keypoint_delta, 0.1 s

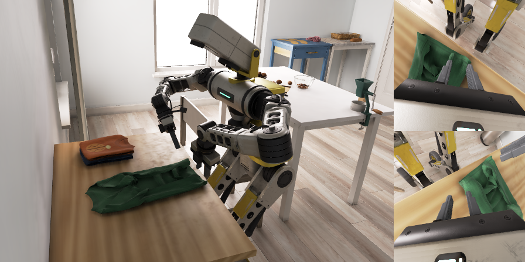R -63 641 1282, 40 79 -47, 0 -51 -86, 32. L 43 642 1090, -4 93 37, 63 31 -71, 35. Base. Camera 710, 1 41 91, 100 -3 0

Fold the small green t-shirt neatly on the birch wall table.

R500500500 L487498527510504467511512482 B500500500
